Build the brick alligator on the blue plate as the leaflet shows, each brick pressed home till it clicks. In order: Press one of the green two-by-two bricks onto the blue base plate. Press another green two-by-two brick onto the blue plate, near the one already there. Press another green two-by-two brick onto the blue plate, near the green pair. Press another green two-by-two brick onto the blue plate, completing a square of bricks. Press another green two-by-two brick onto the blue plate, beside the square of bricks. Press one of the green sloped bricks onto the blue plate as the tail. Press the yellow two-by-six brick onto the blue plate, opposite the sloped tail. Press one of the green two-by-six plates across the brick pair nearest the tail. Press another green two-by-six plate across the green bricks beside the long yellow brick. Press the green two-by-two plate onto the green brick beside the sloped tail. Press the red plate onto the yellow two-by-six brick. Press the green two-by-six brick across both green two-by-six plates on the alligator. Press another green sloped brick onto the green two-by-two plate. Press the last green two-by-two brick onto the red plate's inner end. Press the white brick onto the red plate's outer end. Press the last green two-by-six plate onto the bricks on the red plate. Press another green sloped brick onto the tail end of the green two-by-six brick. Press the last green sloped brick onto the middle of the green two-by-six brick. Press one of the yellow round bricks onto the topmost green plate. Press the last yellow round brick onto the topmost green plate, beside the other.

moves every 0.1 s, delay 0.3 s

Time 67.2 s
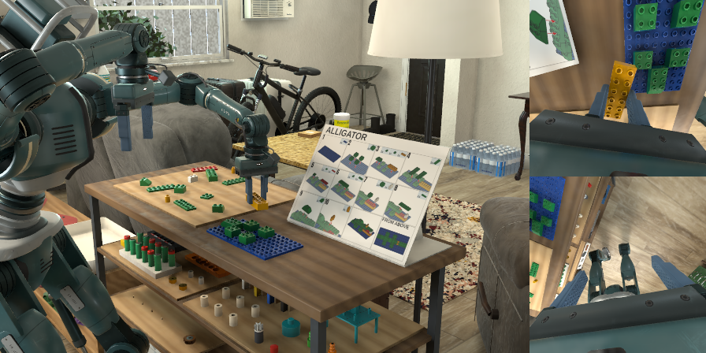C516 R431568560500600499482499402110e400526494 L493631644500600500408500460030e446557696

L511499449500490500500
L511502450500491500500
L510507454500492499500
L507510466499494499500
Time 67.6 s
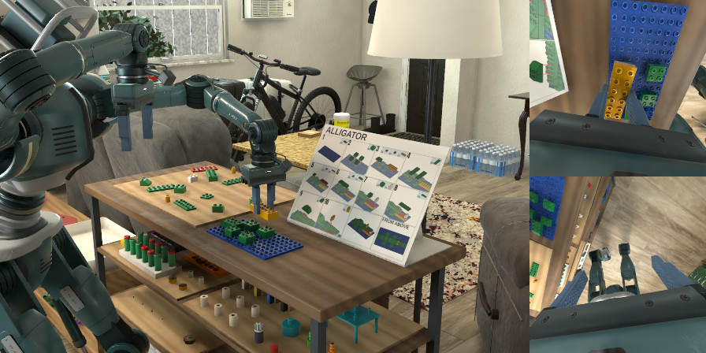C516 R431568560500600499482499402110e400526494 L497630625500600500414500449030e451557682

L505512480499497499500
L503510492
L501504498500499500500
L500501500
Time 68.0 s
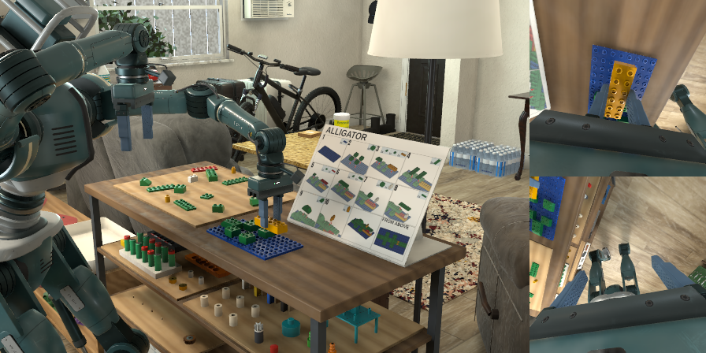C516 R431568560500600499482499402110e400526494 L501632605500600500421500439030e455561662

L500500500500500500500
hold
L500502501
L501507501
